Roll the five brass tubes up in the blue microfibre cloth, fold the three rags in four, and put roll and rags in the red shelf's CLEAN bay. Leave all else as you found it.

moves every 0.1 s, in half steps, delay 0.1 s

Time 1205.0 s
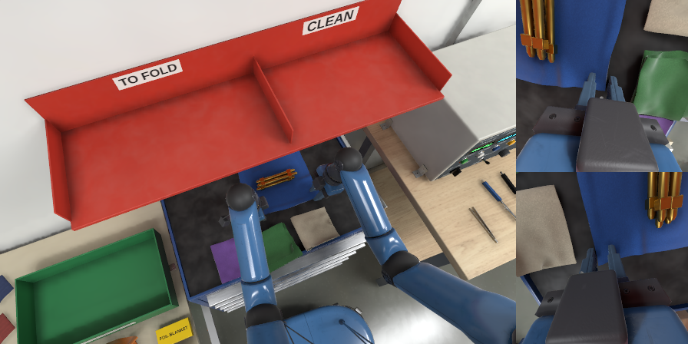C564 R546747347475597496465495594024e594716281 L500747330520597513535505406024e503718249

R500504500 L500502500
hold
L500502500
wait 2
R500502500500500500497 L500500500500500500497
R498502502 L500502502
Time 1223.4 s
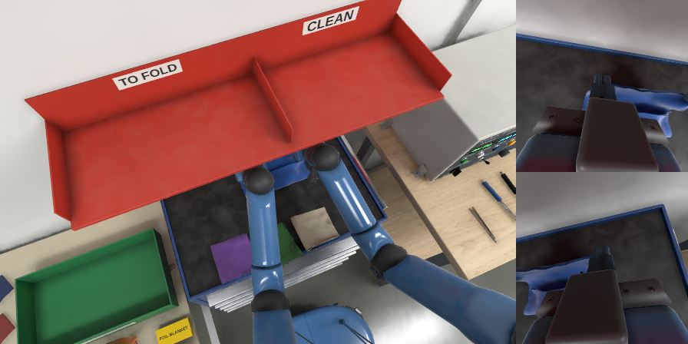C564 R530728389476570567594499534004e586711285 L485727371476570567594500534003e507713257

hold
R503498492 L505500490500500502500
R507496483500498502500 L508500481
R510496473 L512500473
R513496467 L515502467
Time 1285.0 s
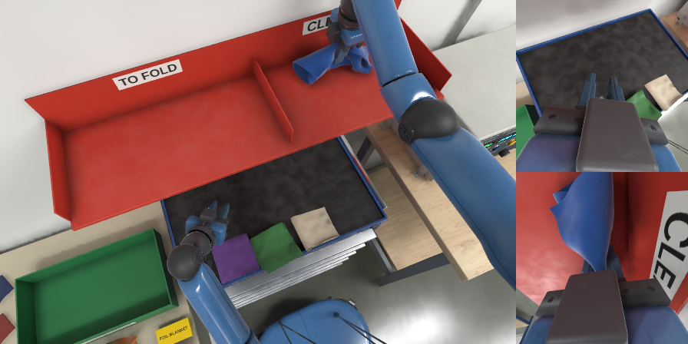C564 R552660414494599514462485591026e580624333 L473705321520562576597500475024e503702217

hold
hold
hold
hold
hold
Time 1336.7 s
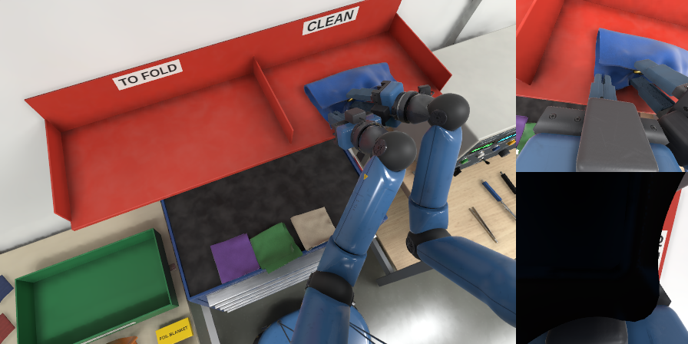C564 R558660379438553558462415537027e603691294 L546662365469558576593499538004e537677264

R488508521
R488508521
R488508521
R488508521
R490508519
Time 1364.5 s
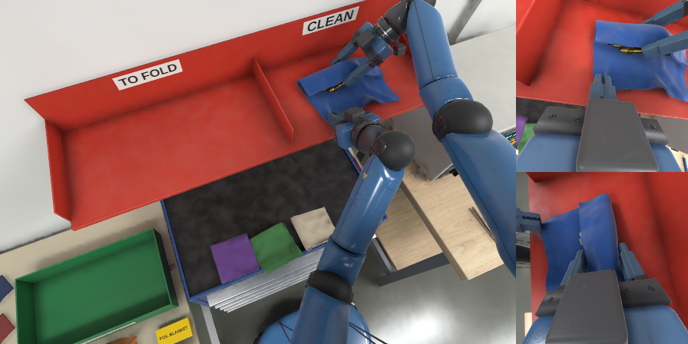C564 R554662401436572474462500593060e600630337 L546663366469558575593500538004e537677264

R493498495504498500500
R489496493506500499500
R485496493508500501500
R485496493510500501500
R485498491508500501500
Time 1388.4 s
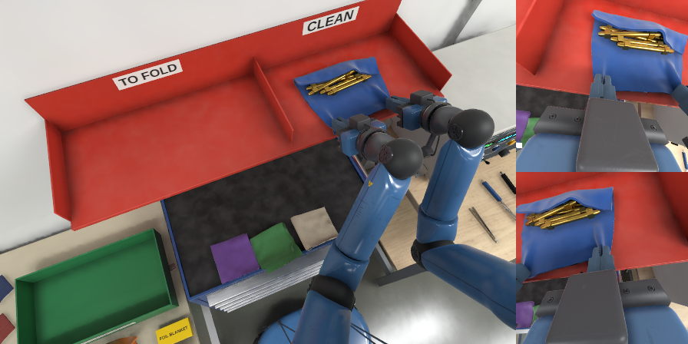C564 R584662378469558575592500538005e607694288 L548662361469559575593500538004e538679262

hold
hold
hold
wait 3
R502486500
R502472500
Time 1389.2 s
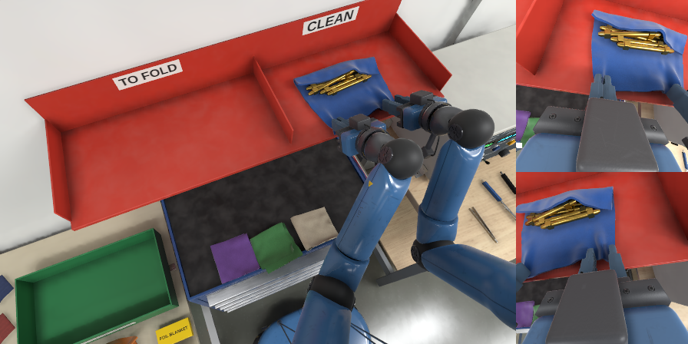C564 R584662377469558575592500538026e607694288 L548662361469559575593500538004e538679262

R502468502502500500500
R502472502
R502482500
hold
hold
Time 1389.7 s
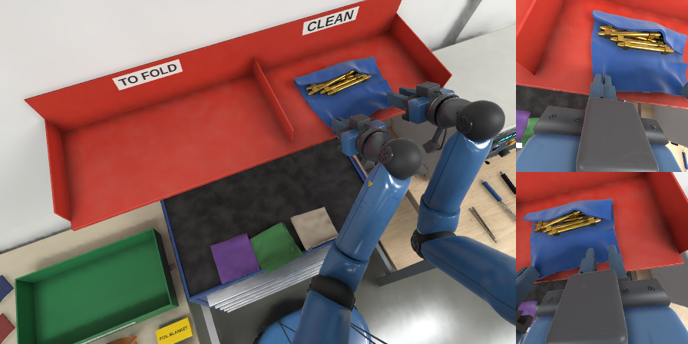C564 R585656378469558575592500538026e606691294 L548662361469559575593500538004e538679262

hold
R495498512
R486496527498502500500
R479494540
R476494548496500498500 L498500500
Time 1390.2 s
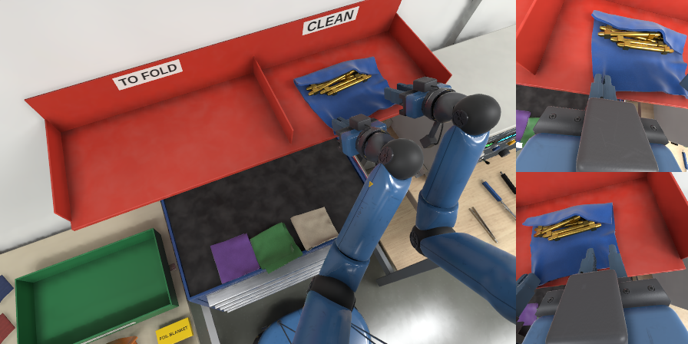C564 R583655382469558575593500538026e605690296 L548662361469559575593500538004e538679262

R474494550496500498500
R474492548496500498500
R478498544496500498500
R481502540496500498500
R483506538496500498500
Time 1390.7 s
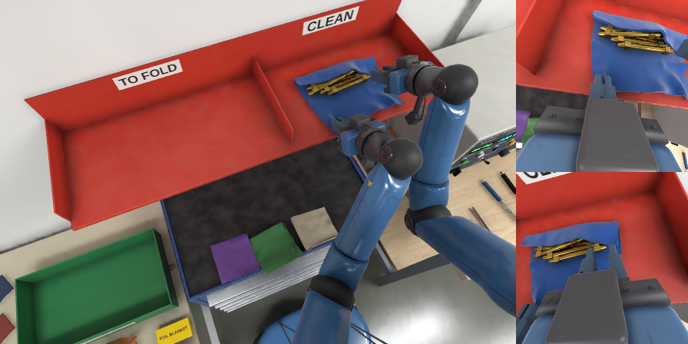C564 R576654395470562572593500538026e601683305 L548662361469559575593500538004e538679262

R483508536494500499500
R485510533494500497500
R485510531496500496500
R486508525
R490504521
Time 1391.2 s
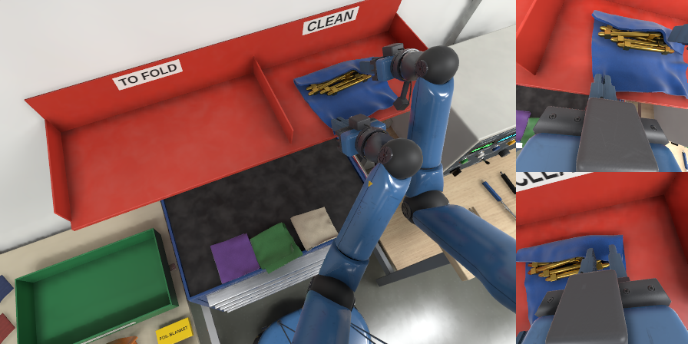C564 R572657405472567569592500538026e598677311 L548662361469559575593500538004e538679262

R493504517
R495504512
R497502510
R497502508
hold
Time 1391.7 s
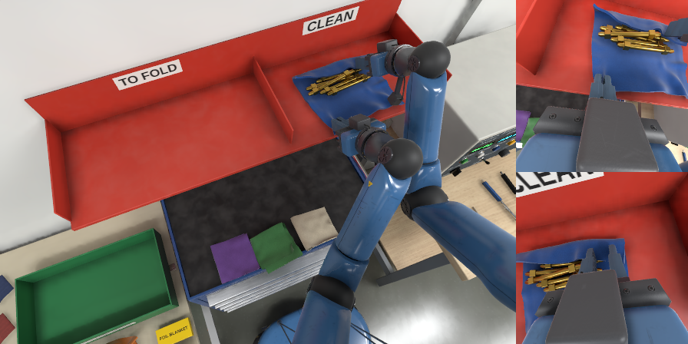C564 R570658410472566569592500538026e597675313 L548662361469559575593500538004e538679262

hold
hold
hold
hold
hold
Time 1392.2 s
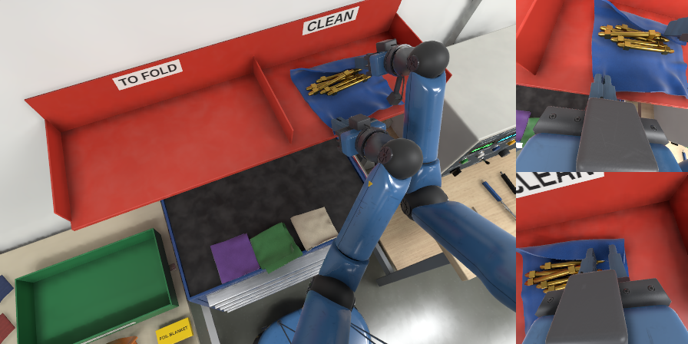C564 R570658410472566569593500538026e597675313 L548662361469559575593500538004e538679262

hold
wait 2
R500498502
R499498506
R497500508
R495500509
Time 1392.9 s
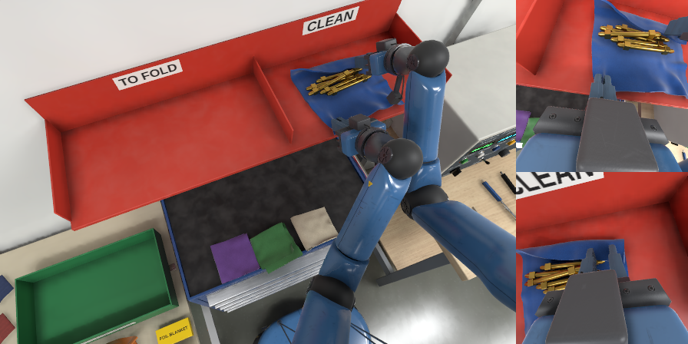C564 R570658410472566569593500538026e597675313 L548662361469559575593500538004e538679262

R495500510
R495500510498502500500
R495500509
R495498509500500500500
R497498508
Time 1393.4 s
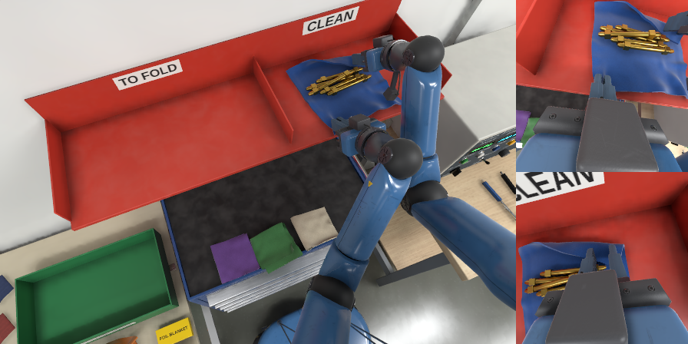C564 R568659413472567569593500537026e596673315 L548662361469559575593500538004e538679262

R497498508
R497500510
R495500510
R495498509
R495498509
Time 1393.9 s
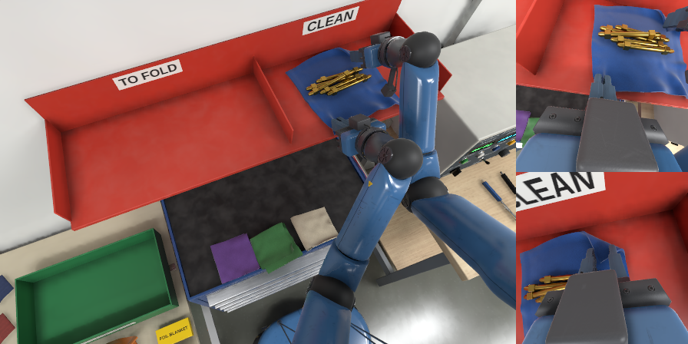C564 R567659416472567569593500537026e596671316 L548662361469559575593500538004e538679262

R495500509
R497500508
R497500508
R495500510
R495500510
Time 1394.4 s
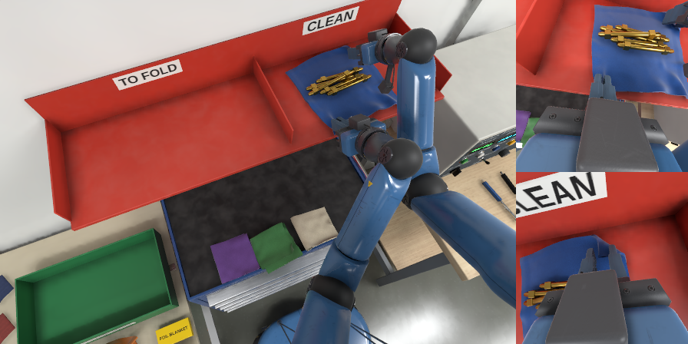C564 R566659419472567569593500537026e595669317 L548662361469559575593500538004e538679262

R497500508
R497498508
R495498510
R495500510
R497500508
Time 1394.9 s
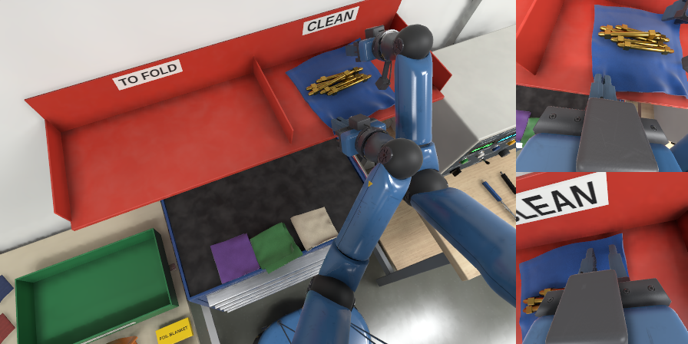C564 R565659422472567569593500537026e595667319 L548662361469559575593500538004e538679262

R497500508
R495500509
R495498509
R497498508
R497500508
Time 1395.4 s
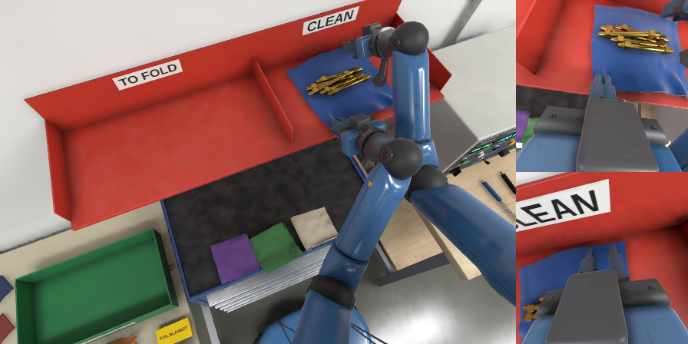C564 R563659425472567569593500537026e594665320 L548662361469559575593500538004e538679262

hold
hold
hold
L500498498500500500524
hold
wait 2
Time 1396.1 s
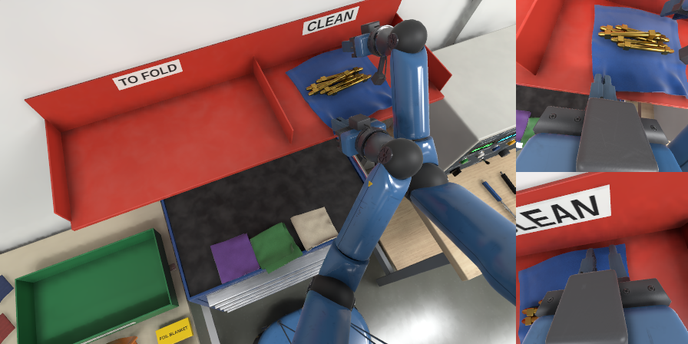C564 R563659426472567569593500537026e594665321 L548662361469559575593500538004e538679262

hold
hold
hold
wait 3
R500492500 L500494500
R500486498502498500500 L500486502
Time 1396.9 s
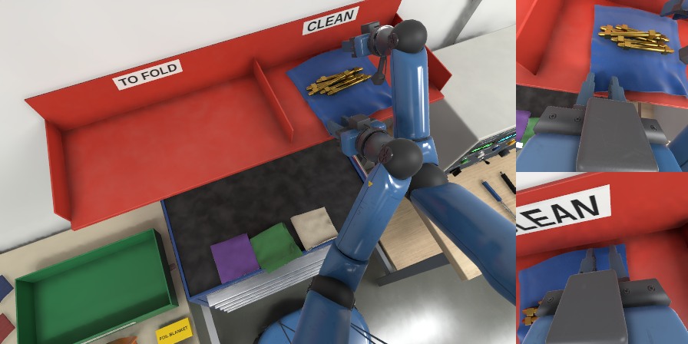C564 R563659426472567569593500537026e594665321 L548662361469559575593500538028e538679262

R500482496 L496478504
R499478494502496502500 L495474507
R499476492504488502500 L491476511500502500500
R499480492504482502500 L485478513500504500500
R497482492504480502500 L483480516500506500500
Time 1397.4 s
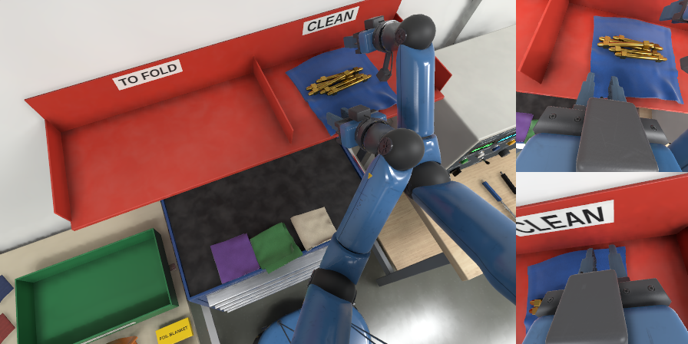C564 R563654425467565569590500544026e595664322 L546656363470559575593500537028e539676265

R497482492504482502500 L485482515502506500500
R497486492504484502500 L487484511502506500500
R497490492502488502500 L491488507
R500494496500494502500 L494492505500502500500
hold
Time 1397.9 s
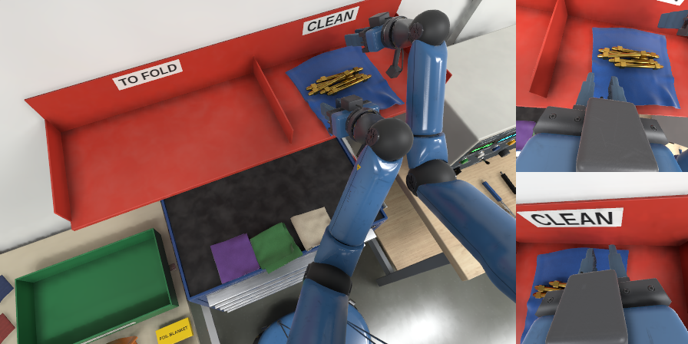C564 R562650423456562565583500556026e598663323 L542652366474558577595500532028e536674268

hold
hold
B496500500
B485500500
B475500500
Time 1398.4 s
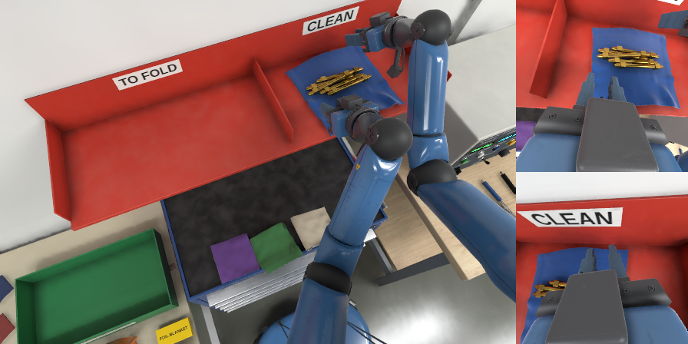C564 R562651422456562565583500556026e598663322 L543652366474559577595500532028e536674268

B474500500
B484500500
hold
hold
hold
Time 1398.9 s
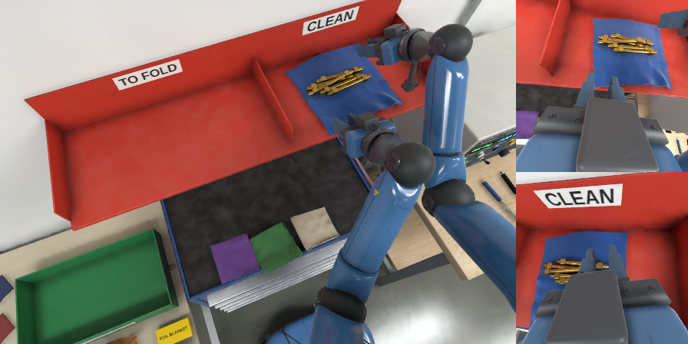C564 R568648410456561565583500556026e602663313 L548650354474557578595500532028e540674259

hold
hold
hold
hold
hold
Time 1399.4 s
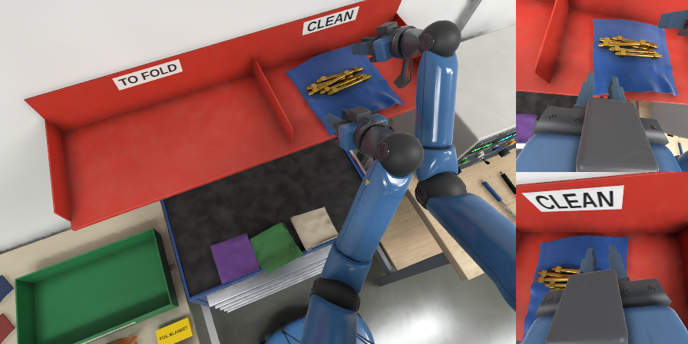C564 R566650414456562565583500556026e602663314 L546652358474559577595500532028e540674259

hold
R493506509498492498505
R490504505498484498500
R492500497498478496500
R493494489498474496500
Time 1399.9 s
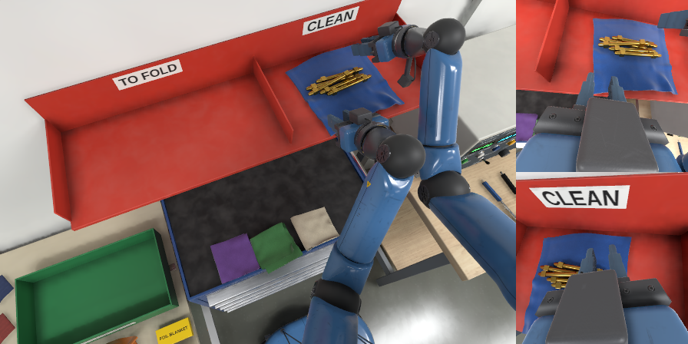C564 R565651414451563560578500563026e603662314 L546652358474559577595500532028e540674259

R495490484498470496505
R493494487498470496497
R491498491498470496500
R489500493495470494500
R490500495495470494500
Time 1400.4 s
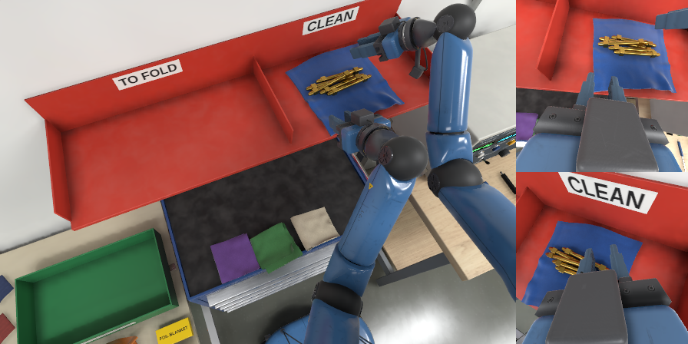C564 R563649410439567543557499582028e605655319 L547652357474558577595500532028e540674259

R491498493496470496500
R493496489498470496500
R495494486498470496500
R495496488497470494500
R493498489499472494500
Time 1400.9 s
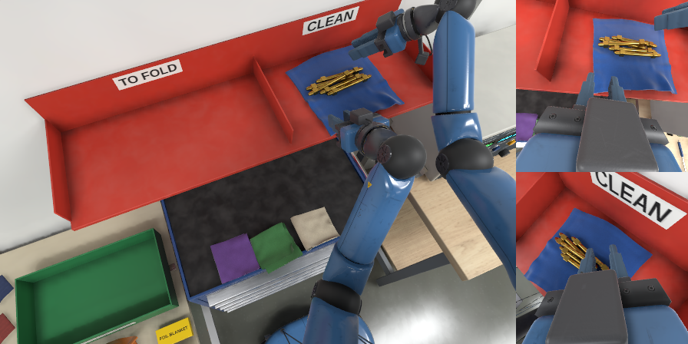C564 R561649408433571522531500595028e606644324 L546652357474558577595500532028e540674259

R491502491503474492500
R493506491509474487500
R495504490513474487500
R497504488513476487500
R497504488513476487500
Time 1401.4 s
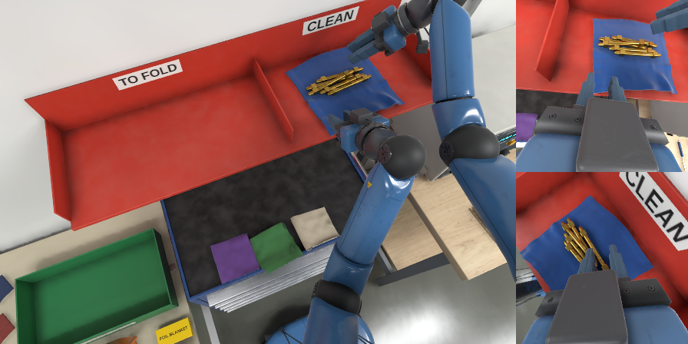C564 R559650406436577510505491599028e605636326 L546652357474558577595500532028e540674259

R495504488513476487500
R495504488513476487500
R497506490511476487500
R497506490511476487500
R495504490513476487500
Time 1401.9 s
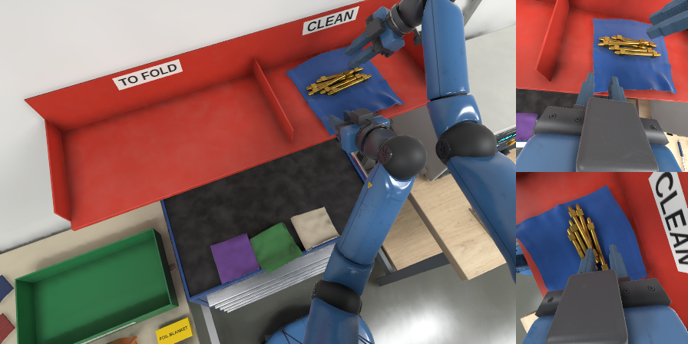C564 R558652403445583506480480596028e601634327 L546652357474558577595500532028e540674259

R495504490513474487500
R497506490511476487500
R497514492502484482500
R495518494496488476500
R496516496494492478500
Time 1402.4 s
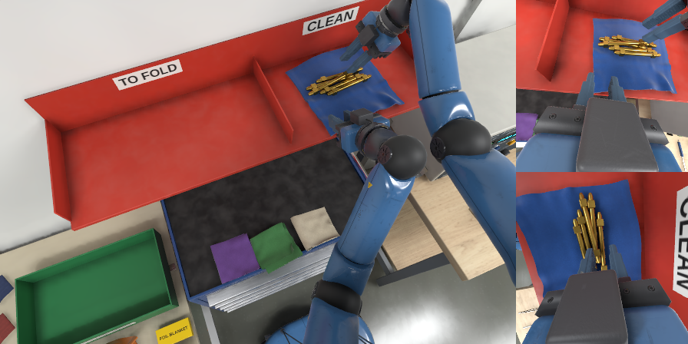C564 R557655401457590501458478588028e597631327 L546652357474558577595500532028e540674259

R498512498494496482500
R498506498497498490500
hold
hold
hold
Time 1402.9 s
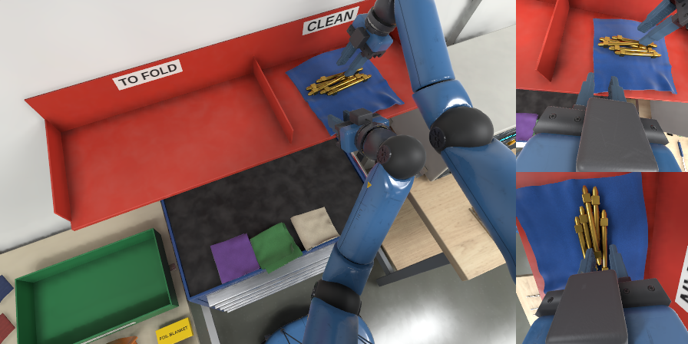C564 R556657400467594497453486587028e593623327 L546652357474558577595500532028e540674259

hold
hold
R500502496
R499504494
R501506494
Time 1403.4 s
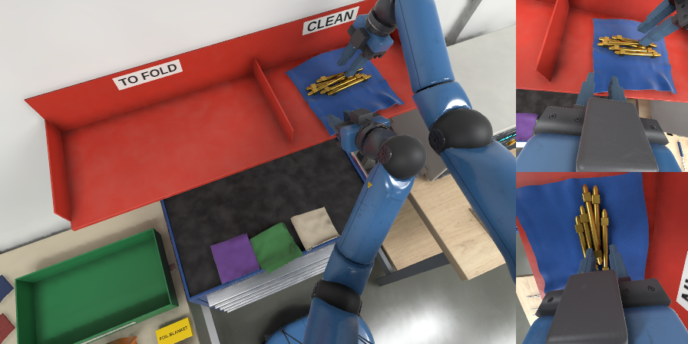C564 R556657400467594497453486587028e593624327 L546652357474558577595500532028e540674259

R501508492
R501512494498500500500
R500512496
R500510500
R498510500
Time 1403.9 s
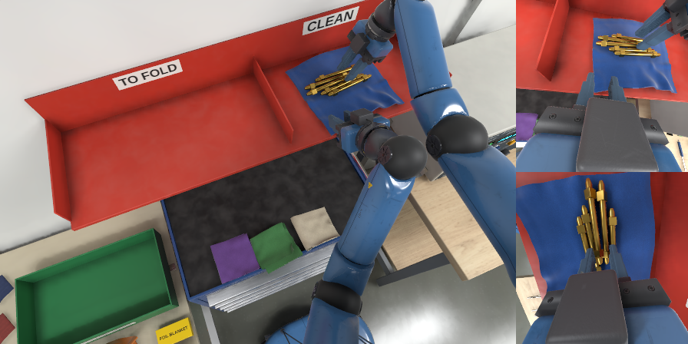C564 R557660399467594496453487587028e594628326 L546652357474558577595500532028e540674259

R500506500
hold
hold
R500500498
hold
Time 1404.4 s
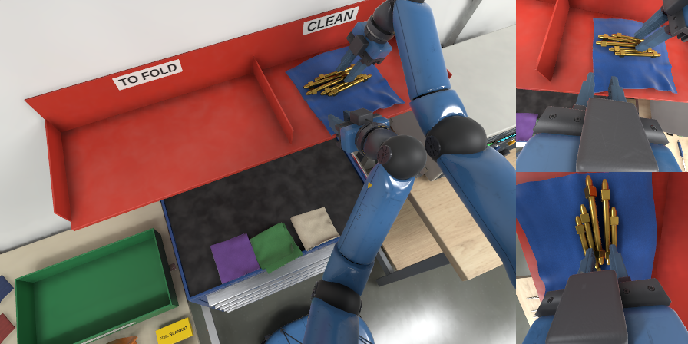C564 R557661399467594497453486587028e594629326 L546652357474558577595500532028e540674259

hold
hold
hold
R500500500500500500472
hold
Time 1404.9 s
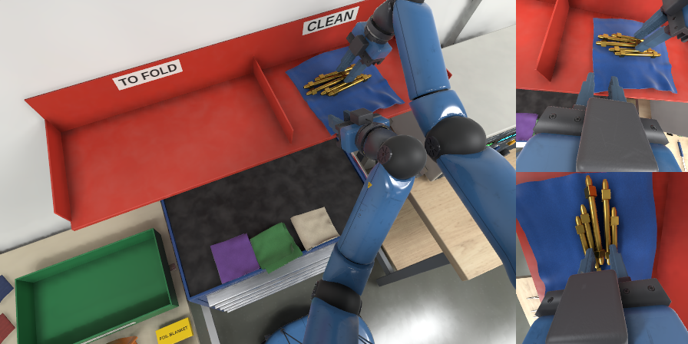C564 R557661399467594496453487587028e594629326 L546652357474558577595500532028e540674259

hold
hold
hold
hold
R500498498
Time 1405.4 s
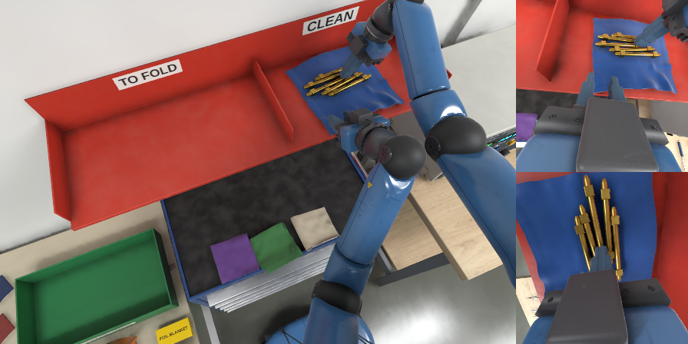C564 R557661399467594496453487587000e594629326 L546652357474558577595500532028e540674259

hold
hold
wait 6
R502498498
hold
hold
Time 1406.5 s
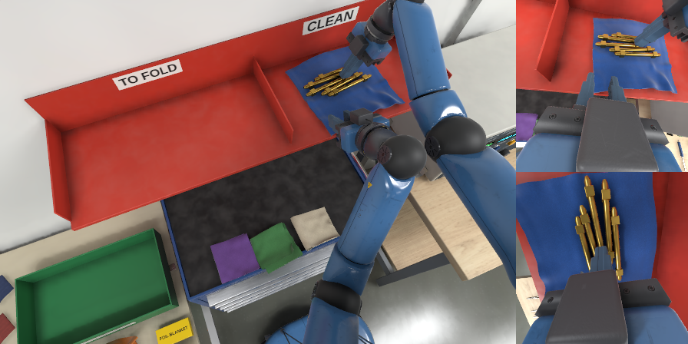C564 R557661399467594497453487587000e594629326 L546652357474558577595500532028e540674259

R502494500500500500524
R504488502
R510486505502500498500
R515486509503500494500
R519490512503502490500
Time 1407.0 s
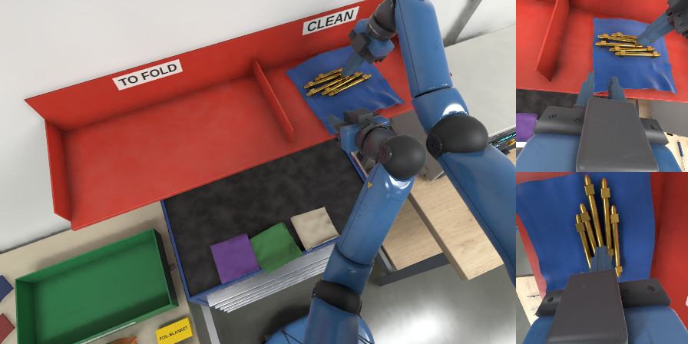C564 R558659399467594497453486587000e594628327 L546652357474558577595500532028e540674259

R523494514505506484500
R527498514504506482500
R526498516504504482500
R521500514505504484500
R515498509503504488500
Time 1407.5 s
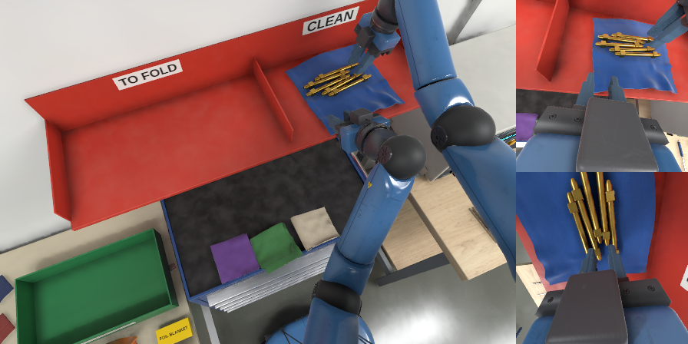C564 R565658403481598501454490588024e593621327 L546652357474558577595500532028e540674259

R508500503501502494500
hold
hold
hold
B502500500
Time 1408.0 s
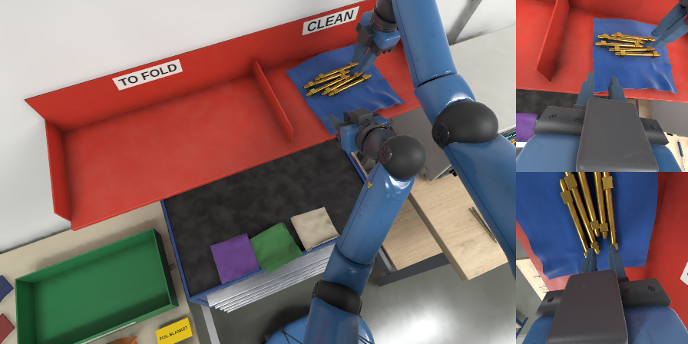C564 R567658405487599503455491589024e593619327 L546652357474558577595500532028e540674259

B507500500
B513500500
B516500499
B514500499
B508500500
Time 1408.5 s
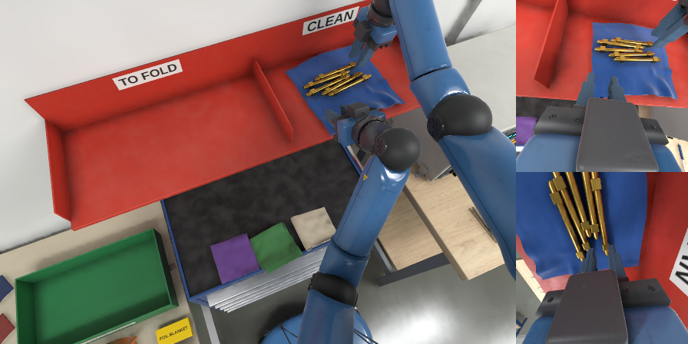C564 R565658410487599504456491589024e591619332 L545652362474558577595500532028e538674264

hold
hold
hold
hold
hold
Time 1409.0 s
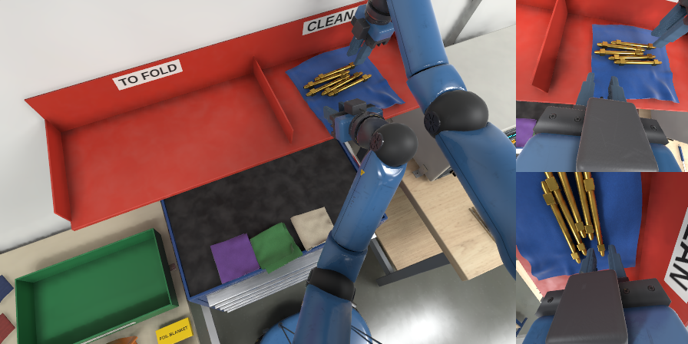C564 R565657410487599504455491589024e590619334 L544651363474558577595500532028e537674266

L497504508
hold
hold
hold
hold
